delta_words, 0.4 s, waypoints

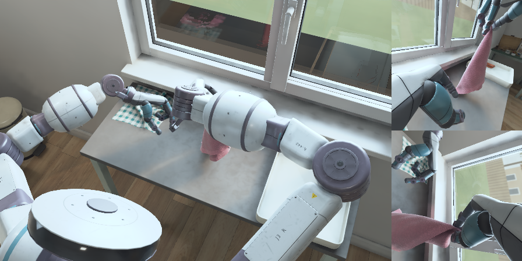R 28 981 859, 63 75 23, -33 0 94, 0, tips 21 48 154, 32 65 156, 5 63 154. L -169 1159 897, 33 76 -56, -87 1 -50, 19, tips 21 -31 153, 23 -85 154, 9 -54 93. Base. Camera 1315, -3 80 60, 100 4 0

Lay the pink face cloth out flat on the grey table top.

R down 5t502520493i498485494m500496498 L left 6 up 1 away 1 tipnear 1 tipright 1 open 1t500500500i500500500m500500500
